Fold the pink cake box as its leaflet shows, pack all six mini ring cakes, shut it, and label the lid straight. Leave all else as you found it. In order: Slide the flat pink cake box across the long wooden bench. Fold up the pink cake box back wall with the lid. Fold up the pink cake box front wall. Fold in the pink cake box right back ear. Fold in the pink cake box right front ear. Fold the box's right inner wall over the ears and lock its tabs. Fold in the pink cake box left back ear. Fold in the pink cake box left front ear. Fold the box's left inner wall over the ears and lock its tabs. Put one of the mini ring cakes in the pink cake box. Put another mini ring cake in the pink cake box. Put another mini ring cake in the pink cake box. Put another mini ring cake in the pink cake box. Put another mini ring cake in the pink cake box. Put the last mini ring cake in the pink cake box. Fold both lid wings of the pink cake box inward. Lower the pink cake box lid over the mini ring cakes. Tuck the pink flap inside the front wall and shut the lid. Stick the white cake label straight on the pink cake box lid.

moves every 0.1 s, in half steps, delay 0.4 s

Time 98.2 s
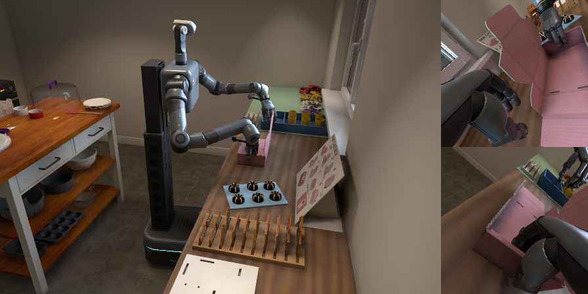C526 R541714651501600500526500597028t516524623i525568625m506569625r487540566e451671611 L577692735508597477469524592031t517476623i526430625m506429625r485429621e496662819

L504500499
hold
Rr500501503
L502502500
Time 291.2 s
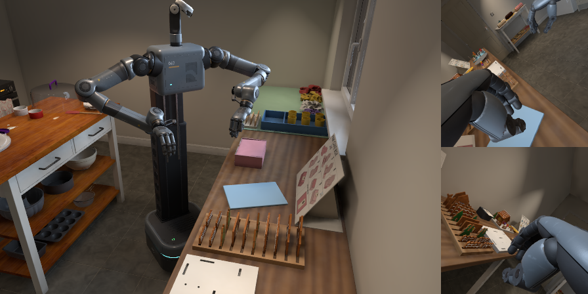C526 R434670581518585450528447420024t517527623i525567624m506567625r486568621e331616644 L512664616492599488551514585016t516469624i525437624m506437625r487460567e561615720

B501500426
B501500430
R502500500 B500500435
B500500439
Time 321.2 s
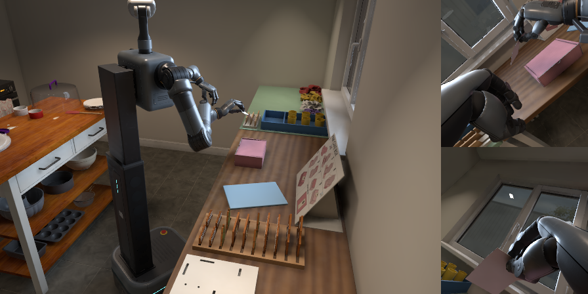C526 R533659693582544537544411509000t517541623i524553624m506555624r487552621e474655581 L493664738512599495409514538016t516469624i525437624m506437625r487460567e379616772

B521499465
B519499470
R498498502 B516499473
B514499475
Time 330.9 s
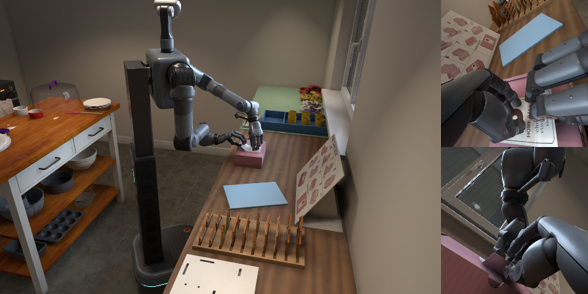C526 R532700672585548477545412484014t517531624i525562625m506562625r486563620e456666604 L547703667500600501472499596020t516469623i525432626m506435626r487460567e478633746

R484496507t499502499 Lt501500501i500504500m500497501
R477494509t499503498 Li500504500
R473494511t499504498 Li500502499
R473494511
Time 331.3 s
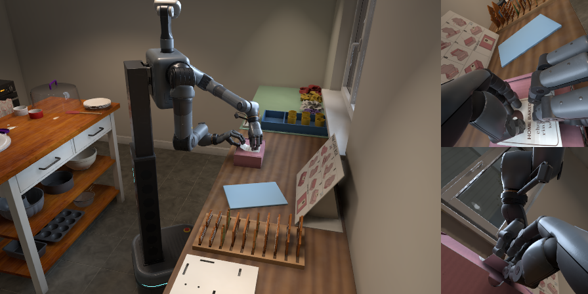C526 R530700672585548477545412484016t517530624i525562625m506562625r486563620e455666604 L546703666499600501473499596017t516469623i525435625m506438625r487460567e478633746

R478496507t500501500 Lt497500500i500499500
R485498505t500499501 Li500498501
R493500503
Lt496500499i500499500
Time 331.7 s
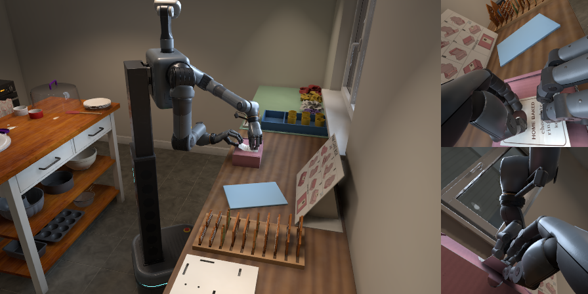C526 R525698674585548477545412484014t517532623i525562625m506562625r486563620e453666604 L546703667499600502473498596014t519469624i525439624m506437624r487460567e478633746

hold
Lt497501500i500498500m500497502
Lt498501500m500496502
hold
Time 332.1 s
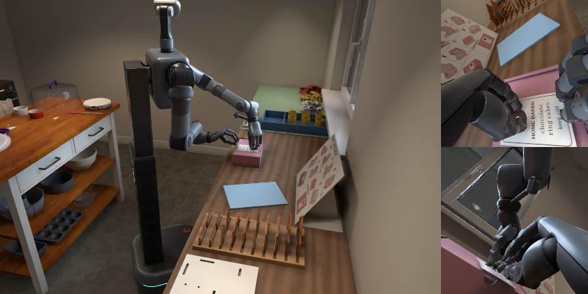C526 R521698674585548477545412484014t516531624i525562625m506562625r486563620e451666605 L546703667499600502473498596015t518469624i525438625m506437624r487460567e478633746

R504502501 Li500497501
R506504501
Lt500501501
Lt500502501m500495503
hold
Li500497501
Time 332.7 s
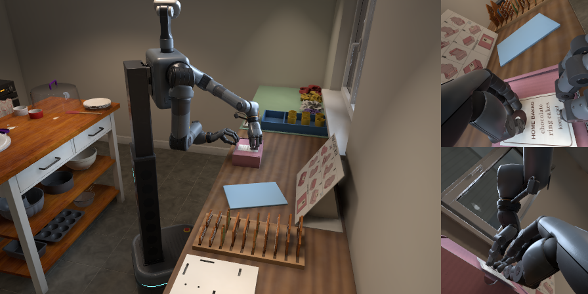C526 R522698674585548477545412484014t516531624i525562625m506562625r486563620e452666605 L546703667499600502473498596014t516469623i525438624m506438624r487460567e478633746

R489488483 Lt501503501
R467464454e478492440 Li500496501
R458456428e472484414
R463468408e469474407 L501516504502500502500m500495503
R473482400e473466406 L494518507
R479492397e481460410 L483518511500500500500t502504500
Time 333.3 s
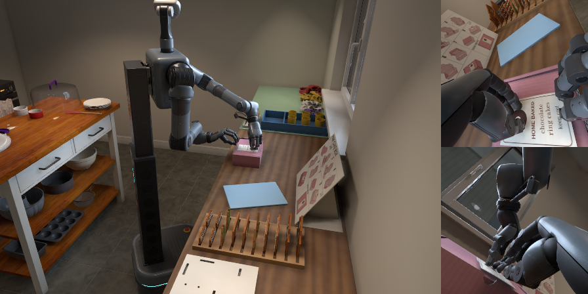C526 R520696672585548477546412484014t516531624i525562625m506562625r486563620e449665599 L546703667499600502473498596014t516468624i525438624m506438624r487460567e478633746

R486498421e488466432 L471518512500500498500m500494503
R494500464 L464518515500500500500
L462520514500500500500m500496502
L462520514i500500501m500498501
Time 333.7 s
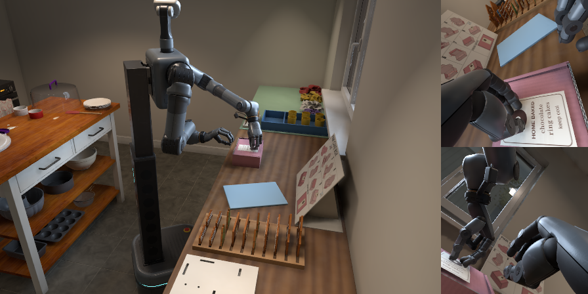C526 R512690651584549478546413484014t516531624i525562625m506562625r486563620e444658578 L546703667500600501473499596016t516469624i525436625m506437625r487460567e477633747

R502500502 L462520514502500500500t500498500i500503500m500503499
L464520513502500498500t500492498i500506498m500507497r500500498
L464518513502500498500t500487497i499508498m500509497r500500497
L464516513502500498500t499500500i500501499m500501499r500500501
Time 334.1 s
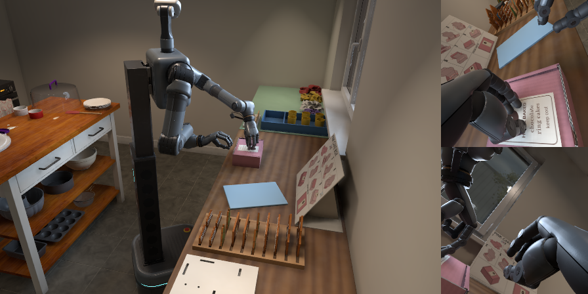C526 R510690644585548477546413484014t516531624i525562625m506562625r486563620e443656574 L540703669503600500473501596021t517471623i525434625m506434626r487460567e472634753

L473514512r500500502
Li500496501m500496501r500500502
Lt500507502i500496502
Lt500507502
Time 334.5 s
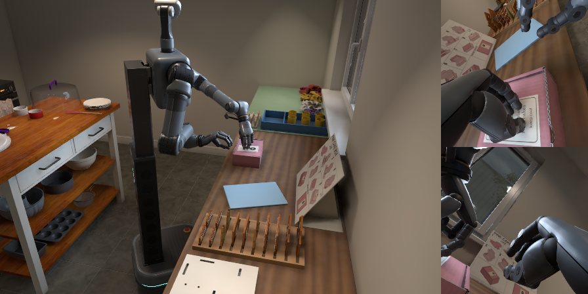C526 R511690644585548477546413484014t516531624i525562625m506562625r486563620e443656574 L534704670506600499473503596007t517463622i525440624m506441623r487460565e466636757

Lt500508502
Li500495501
L497514505t500508502
R500500502 Li501494501
